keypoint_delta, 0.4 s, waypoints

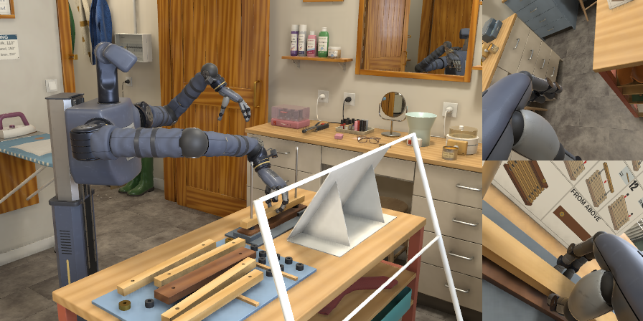R 117 623 1684, -9 99 -10, 77 0 -64, 24, tips 15 27 124, 24 65 126, 6 66 126, -10 43 56, -22 42 51. L -32 409 2193, 0 100 0, -99 0 14, 96, tips 15 12 123, 21 -106 124, 4 -106 125, -13 -107 122, -28 -104 102. Base. Camera 687, 0 26 97, 100 0 0

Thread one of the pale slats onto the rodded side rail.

R500499500493500507508500494t500494500i499506500m500506500r500499502l500499502 L499500500 B500500500
